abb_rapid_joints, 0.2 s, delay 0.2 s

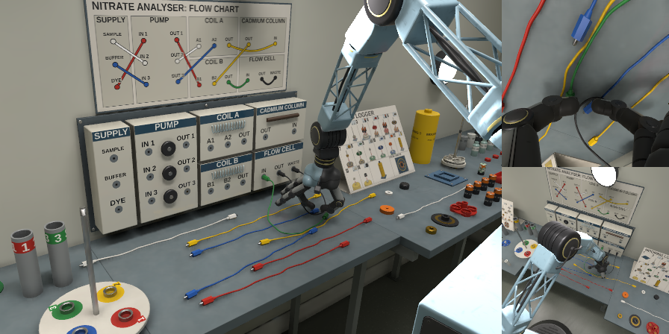R joints 17 51 -8 99 5 21 -52, 729 -299 35, 13 -13 -98, 89 45 6, 16, tips 0 -20 158, 30 124 157, 0 19 160, -30 125 157. Torso joints 522. Base. Camera 13 701 652, 67 -65 -37, -68 -73 3
MoveAbsJ [16.9,51.2,-7.7,98.7,4.8,20.7,-52.3], vmax, fine, tool0;
g_MoveTo 16.0;
Set_thumb [0.0,-20.4,157.9];
Set_index [30.3,124.3,157.1];
Set_middle [0.0,18.9,160.1];
Set_ring [-30.3,124.7,156.6];
Set_torso [521.7];
Set_base [0.0,0.0,0.0];

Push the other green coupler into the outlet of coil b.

MoveAbsJ [16.8,51.9,-8.1,100.2,4.9,18.9,-51.6], vmax, fine, tool0;
Set_thumb [0.0,-20.1,157.9];
Set_index [30.3,124.4,157.0];
Set_middle [0.0,18.8,160.2];
Set_ring [-30.3,124.3,157.0];
Set_base [0.1,0.0,0.0];
